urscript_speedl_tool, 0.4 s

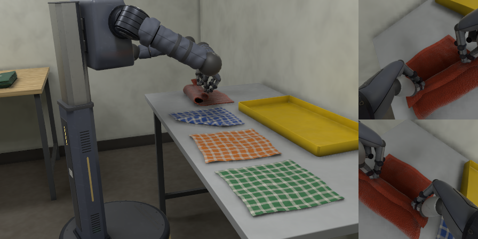R 121 464 1835, -35 93 10, 90 30 32, 0, tips 15 42 124, 23 44 124, 6 52 126, -10 43 56, -22 42 51. L 92 463 1979, -25 93 -25, -95 -29 -13, 0, tips 16 -41 125, 23 -46 124, 6 -53 126, -10 -43 56, -22 -42 51. Base. Camera 530, -1 32 95, 100 4 0

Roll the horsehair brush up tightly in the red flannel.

speedl(in_tool([0.000, 0.000, 0.000, 0.00, 0.00, 0.00]), a=5) # right
rq_move(226) # right
set_thumb([-0.016, -0.150, 0.068]) # right
set_index([0.028, 0.111, 0.037]) # right
set_middle([0.009, 0.122, 0.040]) # right
set_ring([0.000, -0.011, 0.011]) # right
set_little([0.001, -0.004, 0.011]) # right
speedl(in_tool([0.000, 0.000, 0.000, 0.00, 0.00, 0.00]), a=5) # left
rq_move(223) # left
set_thumb([-0.017, 0.156, 0.068]) # left
set_index([0.019, -0.115, 0.034]) # left
set_middle([0.007, -0.121, 0.037]) # left
set_ring([0.001, 0.001, 0.009]) # left
set_little([0.001, 0.005, 0.014]) # left
set_base([0.000, 0.000, 0.000])
